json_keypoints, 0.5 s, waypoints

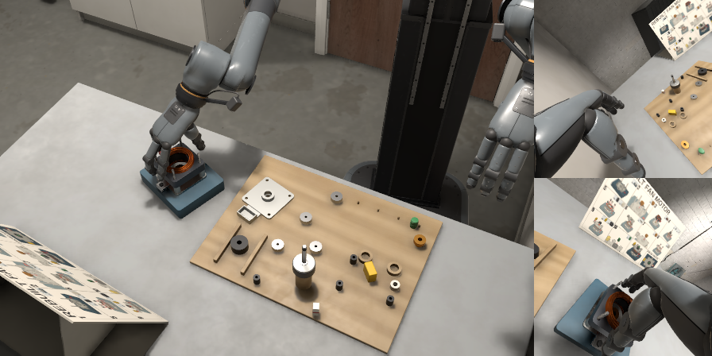R 426 -524 88, -3 -5 -100, 80 -59 1, 96, tips 16 -10 123, 29 104 124, 6 105 124, -13 40 66. L 522 61 316, 0 0 -100, -93 36 0, 96, tips 17 13 122, 29 -106 123, 6 -107 125, -18 -107 121. Base. Camera 1204 -129 1038, -62 -16 -77, -22 98 -3
{"right": {"points": [429.1, -518.1, 208.1, 379.4, -489.4, 87.9, 472.6, -558.3, 88.7], "thumb": [16.3, -10.5, 122.6], "index": [28.9, 104.0, 124.2], "middle": [5.6, 104.6, 124.2], "ring": [-13.1, 40.2, 66.5]}, "left": {"points": [522.0, 61.0, 436.2, 468.1, 82.1, 316.1, 576.1, 39.8, 316.3], "thumb": [16.9, 12.6, 122.0], "index": [29.1, -106.0, 123.5], "middle": [5.6, -106.9, 124.6], "ring": [-18.0, -107.0, 121.0]}, "base": [0.0, 0.0, 0.000]}

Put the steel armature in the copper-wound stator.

{"right": {"points": [429.3, -517.9, 253.6, 379.5, -489.4, 133.4, 472.7, -558.1, 134.2], "thumb": [16.5, -10.4, 122.6], "index": [29.1, 105.0, 124.5], "middle": [5.6, 104.7, 124.1], "ring": [-13.3, 40.5, 66.1]}, "left": {"points": [521.5, 61.3, 436.5, 467.7, 82.2, 316.4, 575.8, 40.0, 316.7]}}
